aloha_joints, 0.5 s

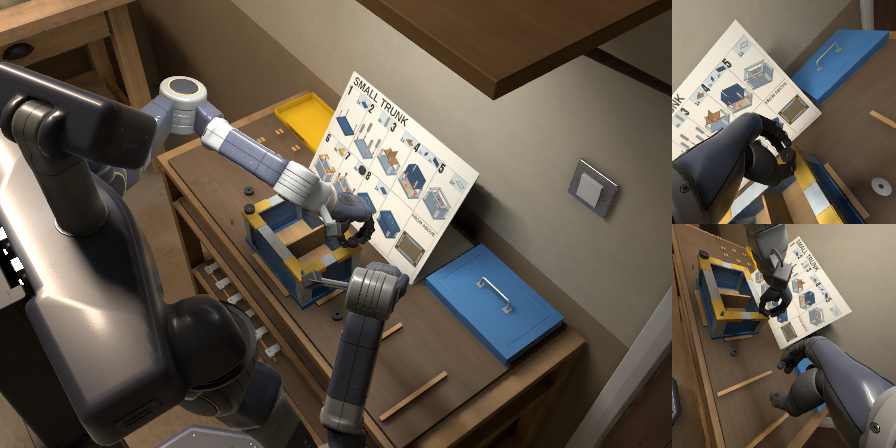R joints 52 38 -56 123 50 -99 -3, 412 -148 218, 0 0 -100, 77 63 0, 34, tips 15 22 124, 23 71 126, 7 72 125, -10 40 66, -21 39 59. L joints 29 77 -99 98 41 -68 70, 516 50 138, 0 1 -100, -98 18 1, 20, tips 15 -31 125, 23 -68 125, 6 -65 125, -10 -40 66, -22 -39 59. Torso joints 653. Base. Camera -33 -646 1222, 38 53 -76, 81 -59 0
[0.512, 1.344, -1.734, 1.717, 0.713, -1.178, 1.220, 0.21, 0.015, -0.031, 0.125, 0.023, -0.068, 0.125, 0.006, -0.065, 0.125, -0.010, -0.040, 0.066, -0.022, -0.039, 0.059, 0.902, 0.663, -0.971, 2.144, 0.866, -1.724, -0.055, 0.35, 0.015, 0.022, 0.124, 0.023, 0.071, 0.126, 0.007, 0.072, 0.125, -0.010, 0.040, 0.066, -0.021, 0.039, 0.059, 0.653, 0.000, 0.000, 0.000]

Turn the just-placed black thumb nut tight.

[0.528, 1.350, -1.737, 1.713, 0.738, -1.132, 1.154, 0.00, 0.018, -0.058, 0.113, 0.022, -0.054, 0.121, 0.005, -0.050, 0.119, -0.010, -0.040, 0.061, -0.020, -0.039, 0.055, 0.901, 0.663, -0.971, 2.143, 0.866, -1.723, -0.055, 0.36, 0.015, 0.022, 0.125, 0.024, 0.071, 0.126, 0.007, 0.072, 0.125, -0.010, 0.040, 0.065, -0.022, 0.039, 0.059, 0.653, 0.000, 0.000, 0.000]
